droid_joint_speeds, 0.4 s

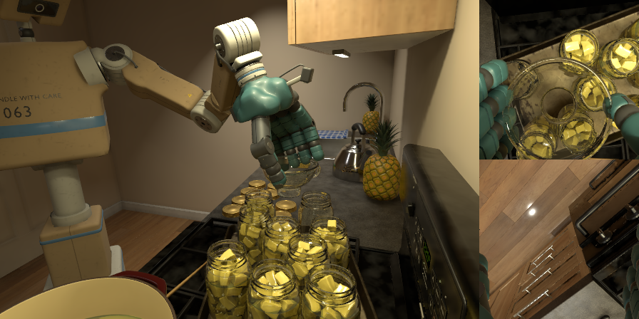R joints 57 16 62 19 -117 -80, 662 -241 193, 0 0 -100, 0 100 0, 156, tips 0 -96 181, 43 93 184, 14 93 184, -14 93 184, -43 93 184. L joints 40 47 85 -149 108 -50, 629 516 264, 30 24 -92, 63 -77 0, 103, tips 0 65 180, 43 -64 183, 14 -64 183, -14 -64 183, -43 -64 183. Torso joints 668. Camera 1123 218 447, -89 35 -28, 38 92 -6

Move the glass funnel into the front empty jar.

[0.00, 0.00, -0.02, 0.00, 0.01, -0.01, 0.00, 0.000, 0.000, 0.000, 0.000, 0.000, 0.000, 0.000, 0.000, 0.000, 0.000, 0.000, 0.000, 0.000, 0.000, 0.000, -0.21, 0.32, -0.02, 0.32, -0.21, -0.04, 0.43, 0.000, -0.006, 0.003, 0.000, 0.002, 0.000, 0.000, 0.003, 0.000, 0.000, 0.002, 0.002, 0.000, 0.002, 0.000, 0.000]
